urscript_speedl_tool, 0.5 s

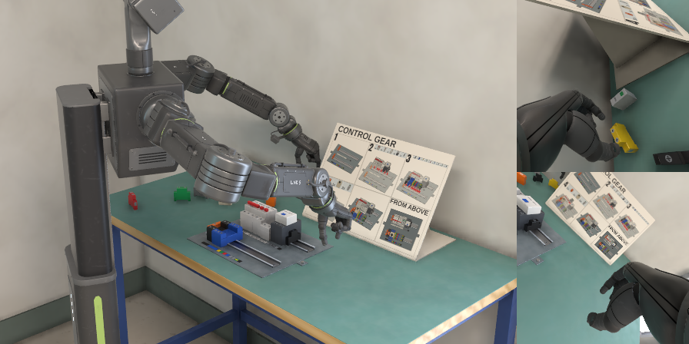R 171 823 1724, 0 100 1, 71 0 71, 21, tips 12 16 104, 12 62 105, 5 37 62, -9 34 56, -18 33 50. L 158 892 2398, 5 98 19, -95 -1 31, 27, tips 13 -12 104, 12 -67 106, 5 -37 63, -8 -34 56, -18 -33 50. Base. Camera 973, 0 35 94, 100 1 0

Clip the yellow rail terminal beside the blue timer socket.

speedl(in_tool([0.000, 0.000, 0.000, 0.00, 0.00, 0.00]), a=5) # right
rq_move(189) # right
set_thumb([0.000, 0.000, 0.000]) # right
set_index([0.000, 0.000, 0.000]) # right
set_middle([0.000, 0.000, 0.000]) # right
set_ring([0.000, 0.000, 0.000]) # right
set_little([0.000, 0.000, 0.000]) # right
speedl(in_tool([-0.009, -0.003, 0.020, 0.00, -0.01, 0.01]), a=5) # left
rq_move(170) # left
set_thumb([0.000, 0.000, 0.000]) # left
set_index([0.000, 0.000, 0.000]) # left
set_middle([0.000, 0.000, 0.000]) # left
set_ring([0.000, 0.000, 0.000]) # left
set_little([0.000, 0.000, 0.000]) # left
set_base([0.000, 0.000, 0.000])
